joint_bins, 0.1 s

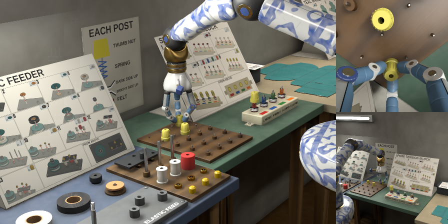R joints -5 61 -31 65 30 62 -27, 645 -112 37, -1 -1 -100, 100 0 -1, 18, tips 0 -18 146, 15 8 146, -14 8 146. Torso joints 520. Base. Camera -34 1266 582, 44 -84 -32, -89 -45 -4

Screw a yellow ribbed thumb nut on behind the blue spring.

128 126 128 128 127 130 128 6 128 128 128 128 128 128 128 128 128 128 128 128 128
